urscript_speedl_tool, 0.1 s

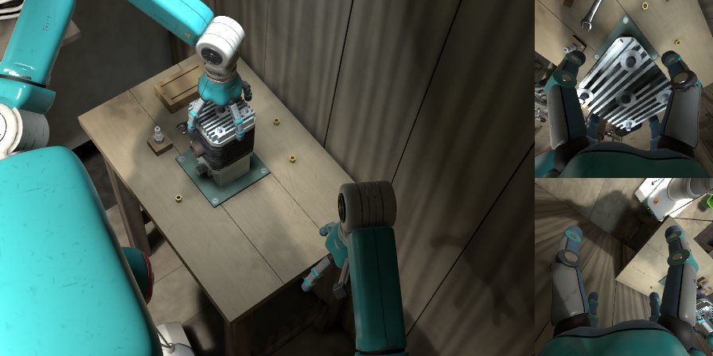R 170 1081 463, 0 100 0, -45 0 89, 126, tips 0 -73 123, 72 0 123, 0 72 123, -72 0 123. L -50 1185 842, -2 100 1, 80 1 59, 123, tips 0 68 123, 69 0 123, 0 -69 123, -68 0 123. Base. Camera 1399, 3 86 50, 100 -4 0

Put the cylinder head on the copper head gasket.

speedl(in_tool([0.000, 0.000, 0.000, 0.00, 0.00, 0.00]), a=5) # right
rq_move(0) # right
set_thumb([0.000, 0.000, 0.000]) # right
set_index([0.000, 0.000, 0.000]) # right
set_middle([0.000, 0.000, 0.000]) # right
set_ring([0.000, 0.000, 0.000]) # right
speedl(in_tool([-0.011, 0.002, -0.035, -0.04, -0.07, 0.00]), a=5) # left
rq_move(30) # left
set_thumb([0.000, -0.108, -0.001]) # left
set_index([-0.088, 0.000, -0.001]) # left
set_middle([0.000, 0.078, -0.002]) # left
set_ring([0.078, 0.000, -0.002]) # left
set_base([0.000, 0.000, 0.00])
